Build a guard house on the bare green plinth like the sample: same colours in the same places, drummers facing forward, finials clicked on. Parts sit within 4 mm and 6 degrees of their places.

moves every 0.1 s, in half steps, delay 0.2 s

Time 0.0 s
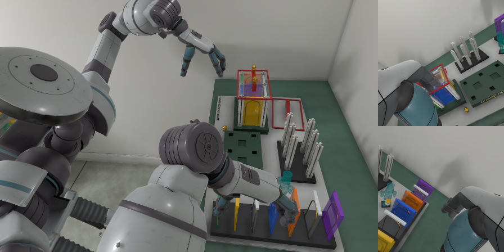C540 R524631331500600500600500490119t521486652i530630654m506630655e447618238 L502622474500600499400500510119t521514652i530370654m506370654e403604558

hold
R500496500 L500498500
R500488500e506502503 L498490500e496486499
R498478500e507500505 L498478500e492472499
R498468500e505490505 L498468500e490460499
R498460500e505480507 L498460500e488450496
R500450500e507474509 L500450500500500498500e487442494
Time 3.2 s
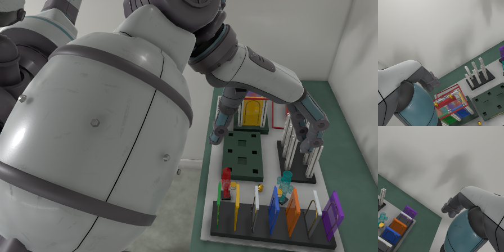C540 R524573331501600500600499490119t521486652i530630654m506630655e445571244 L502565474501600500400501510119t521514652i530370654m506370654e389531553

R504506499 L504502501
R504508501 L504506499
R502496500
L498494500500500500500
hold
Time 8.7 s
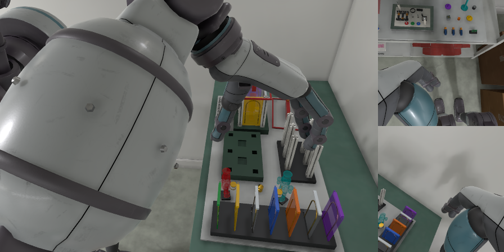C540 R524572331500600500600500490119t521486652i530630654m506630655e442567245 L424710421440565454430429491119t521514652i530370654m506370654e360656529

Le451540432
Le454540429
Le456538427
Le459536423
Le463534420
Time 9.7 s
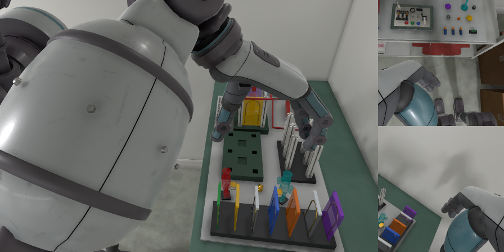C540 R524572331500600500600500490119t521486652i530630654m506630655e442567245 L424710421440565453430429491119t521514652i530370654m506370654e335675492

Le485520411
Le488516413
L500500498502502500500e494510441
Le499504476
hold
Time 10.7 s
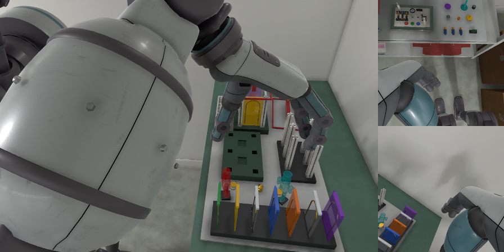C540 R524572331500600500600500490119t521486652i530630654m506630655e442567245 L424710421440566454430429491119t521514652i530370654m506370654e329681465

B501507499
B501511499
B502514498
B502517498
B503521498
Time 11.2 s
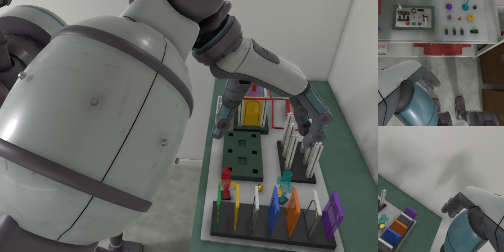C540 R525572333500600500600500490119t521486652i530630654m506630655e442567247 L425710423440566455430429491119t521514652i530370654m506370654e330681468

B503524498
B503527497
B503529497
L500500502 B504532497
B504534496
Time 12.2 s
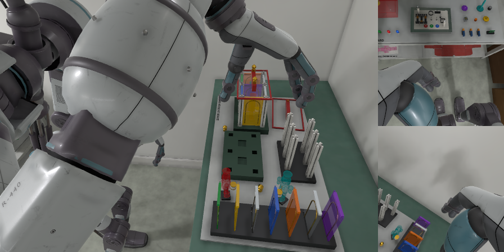C540 R530572360500600500599500488119t521486652i530630654m506630655e446567275 L432710453439566456430429493119t521514652i530370654m506370654e338681498

B504540496
B504540496
B505539496
B505538496
B505537496
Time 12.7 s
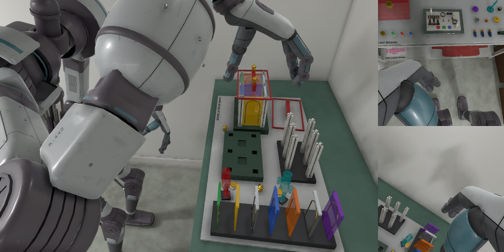C540 R534572379500600500599500486119t521486652i530630654m506630655e448567294 L438710473438566457429429494119t521514652i530370654m506370654e344681519

B504536496
B504534496
B504531496
B503529497
B503527497
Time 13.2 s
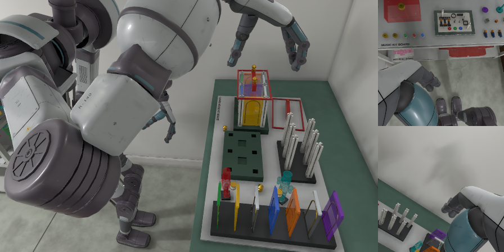C540 R538572395500600500599500485119t521486652i530630654m506630655e451567312 L443710490437566458429429495119t521514652i530370654m506370654e350681538

B503524498
B503520498
B502517498
B501514498
B501511499
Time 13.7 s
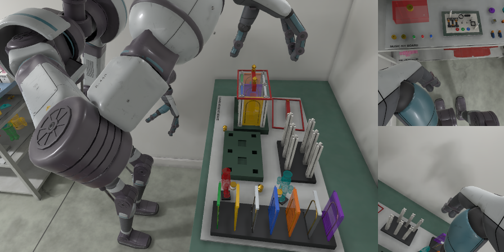C540 R541572406500600500599500484119t521486652i530630654m506630655e453567325 L447710502437566458429429496119t521514652i530370654m506370654e354681552

B501507500
hold
hold
hold
hold
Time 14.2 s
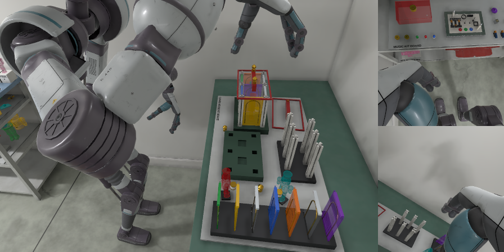C540 R542572410500600500599500484119t521486652i530630654m506630655e454567329 L448710506437566458429429496119t521514652i530370654m506370654e356681557

hold
hold
hold
hold
hold
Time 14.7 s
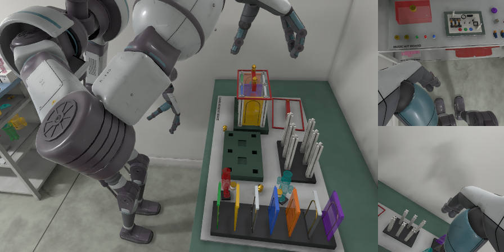C540 R542572409500600500599500484119t521486652i530630654m506630655e454567329 L448710506437566458429429496119t521514652i530370654m506370654e356681556

E494502
E474507
E444516
E418523
E410526
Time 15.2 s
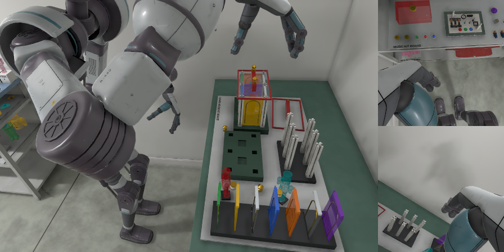C540 R542572409500600500599500484119t521486652i530630654m506630655e454567329 L448710506437566459429429496119t521514652i530370654m506370654e356681556

E425522
E454513
hold
hold
hold
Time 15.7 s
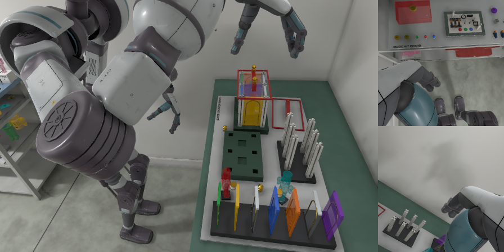C540 R542572409500600500599500484119t521486652i530630654m506630655e454567329 L448710506437566459429429496119t521514652i530370654m506370654e356681556

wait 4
R499502503502500499500
R500504506506500500500
R500506511511502500500
R498506518515502501500e494502496
R497508525520502501500e492502495
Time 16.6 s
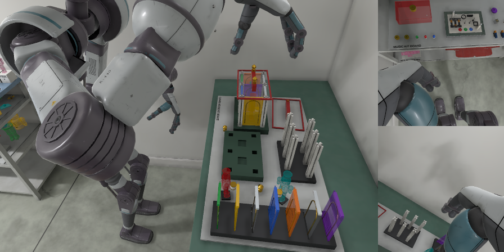C540 R542572410500600502599500484119t521486652i530630654m506630655e454567329 L448710506437566459429429496119t521514652i530370654m506370654e356681556

R496508527524504501500e488506492
R493510533529504502500e486512491
R491510538536506503500e483514489
R489508543541508506500e482516487
R487508546544510509500e480518486
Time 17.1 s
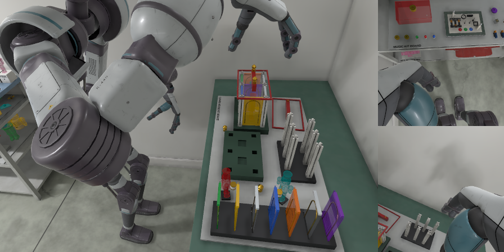C540 R541574417499598520598505481119t521486652i530630654m506630655e452569327 L448710506437566458429429496119t521514652i530370654m506370654e356681556

R484502549549510509500e477518485
R481492552554512512500e472518483
R479492551560516518500e472522483
R478480549564518521500e470522484
R479474545568518525500e465522481
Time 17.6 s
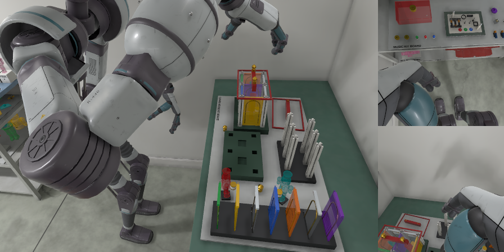C540 R537575432496581558595521477119t521486652i530630654m506630655e447573324 L448710506437566458429429496119t521514652i530370654m506370654e356681556

R477466541571520528500e463520482
R479460534573522534500e463522482
R480452527578522541500e461522483
R485444517580522546500e459518482
R490438506581522550500e459518483
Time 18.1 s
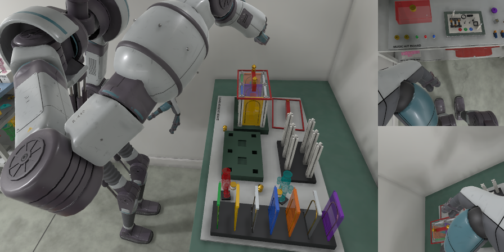C540 R531565445496532595582555484119t521486652i530630654m506630654e439578320 L448710506437566458429429496119t521514652i530370654m506370654e356681556

R495438493585522555500e460518485
R500432483589520558500e460514485
R504434473588518561500e463512486
R510434464588514563500e468510489
R515442456591512564500e470508490
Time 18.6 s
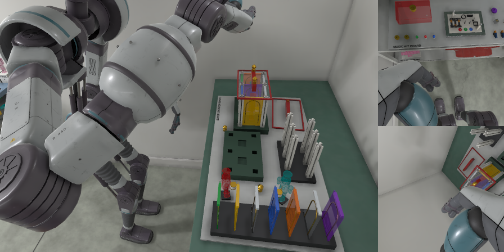C540 R530546446519462590547584526119t521486652i530630654m506630654e429582316 L448710506437566458429429496119t521514652i530370654m506370654e356681556

R523452448592512566500
R526464441592510567500
R529480435590510568500
R532498432590510566500
R531514430589512564500
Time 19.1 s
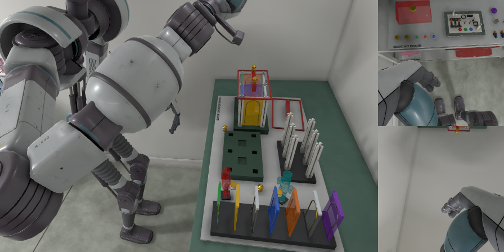C540 R537530431563432537509554584119t521486652i530630654m506630654e421583313 L448710506437566458429429496119t521514652i530370654m506370654e356681556

R532536432587512565500
R526552434585514566500e483498496
R519568437583516565500e481494495
R508580441579520562500e481496496
R500592449577522561500e486500497
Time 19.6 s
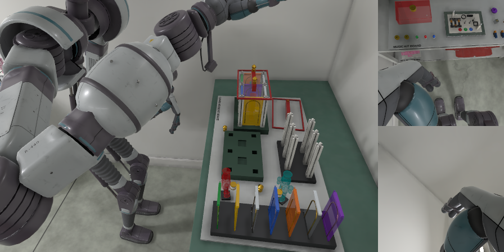C540 R546538411596474486509480598119t521486652i530630654m506630654e417584312 L448710506437566458429429496119t521514652i530370654m506370654e356681556

R491596454573524557500e486498497
R483602462569526557500e488498496
R471598468564528555500e489496498
R461598476557530553500e493498498
R453594484550530552500e496496500
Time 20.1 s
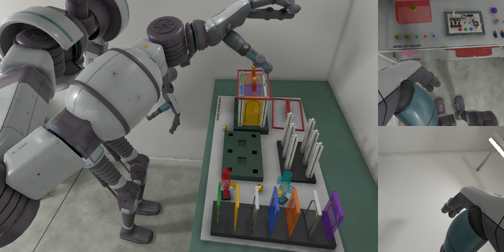C540 R545565397587542473549437560119t521486652i530630654m506630654e412583311 L448710506437566458429429496119t521514652i530370654m506370654e356681556

R450588487544530547500e498496501
R445578491539530545500e497496499
R442574494534530543500e500498500
R441562497528528541500
R442554501523524536500
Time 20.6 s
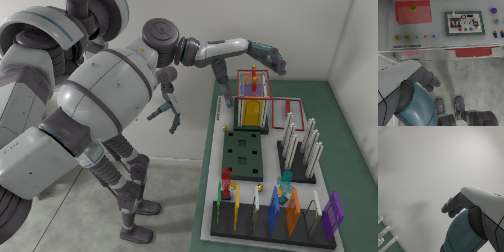C540 R531591393551584483586450514119t521486652i530630654m506630654e409583310 L448710506437566459429429496119t521514652i530370654m506370654e356681556

R443548503517522534500
R447542501514520531500
R451534502513518527500
R456528502509516524500
R462522502506514521500
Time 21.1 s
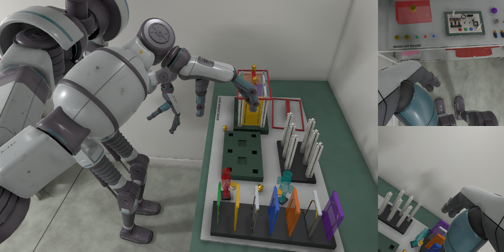C540 R515606393520598494597480486119t521486652i530630654m506630654e408582310 L448710506437566458429429496119t521514652i530370654m506370654e356681556

R468516501505510518500
R475512501503508514500
R483508500502506510500e501492497
R489506500
R496500501501502502500
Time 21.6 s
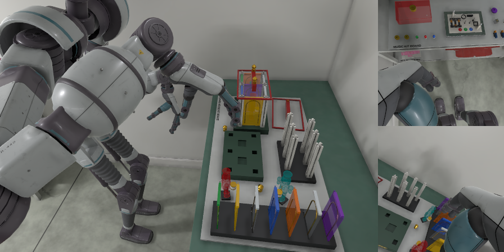C540 R504612394502600500596497473119t521486652i530630654m506630654e409583310 L448710506437566459429429496119t521514652i530370654m506370654e356681556

hold
R502500499
hold
hold
hold
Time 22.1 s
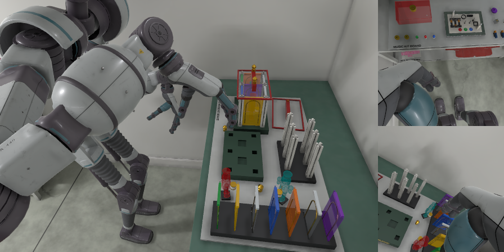C540 R503612394500600500596500472119t521486652i530630654m506630654e409582310 L448710506437566459429429496119t521514652i530370654m506370654e356681556

hold
Ri498500500m500484500
Ri495500500m500453489
Ri493500499m502433461
Ri494500499m503446442
Rm503474454
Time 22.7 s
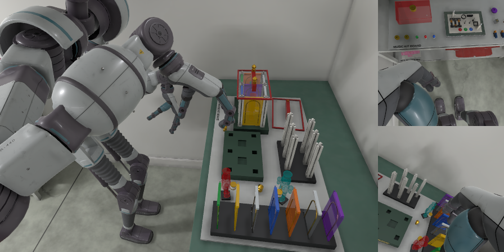C540 R503612394500600500596500472105t521486652i526629653m505595648e409582310 L448710506437566459429429496119t521514652i530370654m506370654e356681556

hold
Rm500499494
Rm500500498
hold
hold
hold
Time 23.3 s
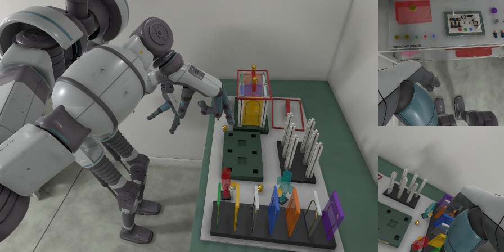C540 R503612394500600500596500472085t522486652i522629653m508555593e409582310 L448710506437566459429429496119t521514652i530370654m506370654e356681556

hold
R503504497500504500500t500501500i500492502
R507508491500508500500t500505501i500488502
R508510488500508500500t500508501i500486501
R508514488500510500500t500509501i500489500
R511526485500512500500t500510500i500490500
R516540481500516500500t500510500i500490500
R517546478500518500500t500511500i500489500
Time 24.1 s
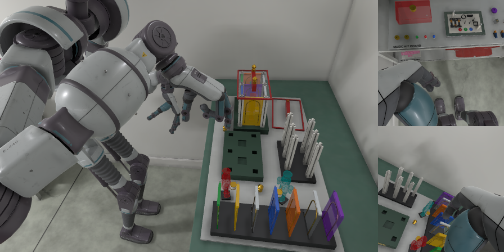C540 R504614392500600500594500466069t522494653i522613654m508555593e409582310 L448710506437566459429429496119t521514652i530370654m506370654e356681556

R517548478500518500500t500511500i500489500
R516550479498516501500t500511500i500494500
R514550480497518499500t500511500i500495500
R514550482499518498500t500504500i499500500
R515552483500518500500t500506500i501491500m500500498
